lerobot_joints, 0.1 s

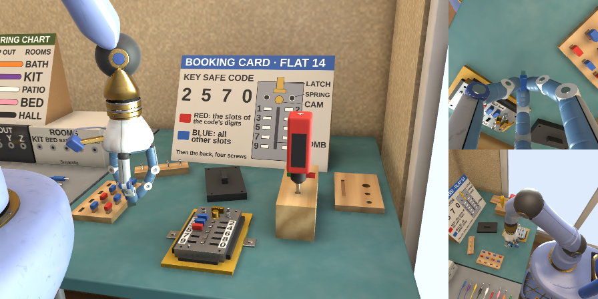R joints -18 38 -33 132 56 25 -73, 384 -61 849, -1 1 -100, 98 20 0, 5, tips 0 -11 146, 10 6 146, -7 4 145. Torso joints 583. Base. Camera -249 -402 1197, 90 23 -36, 24 -97 -4
{"j1.pos": -18.0, "j2.pos": 38.5, "j3.pos": -32.6, "j4.pos": 132.1, "j5.pos": 55.7, "j6.pos": 24.8, "j7.pos": -73.5, "grip.pos": 3, "thumb_x.pos": 0.0, "thumb_y.pos": -11.3, "thumb_z.pos": 145.6, "index_x.pos": 9.9, "index_y.pos": 6.0, "index_z.pos": 145.6, "middle_x.pos": -6.9, "middle_y.pos": 3.7, "middle_z.pos": 144.7, "t1.pos": 583.3, "forward.pos": 0.0, "left.pos": 0.0, "turn_left.pos": 0.0}

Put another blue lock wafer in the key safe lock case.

{"j1.pos": -11.8, "j2.pos": 39.0, "j3.pos": -35.0, "j4.pos": 132.6, "j5.pos": 58.3, "j6.pos": 26.4, "j7.pos": -70.1, "grip.pos": 0, "thumb_x.pos": 0.0, "thumb_y.pos": -4.2, "thumb_z.pos": 141.8, "index_x.pos": 1.7, "index_y.pos": -2.7, "index_z.pos": 139.5, "middle_x.pos": -1.8, "middle_y.pos": 0.9, "middle_z.pos": 141.7, "t1.pos": 583.3, "forward.pos": 0.0, "left.pos": 0.0, "turn_left.pos": 0.0}
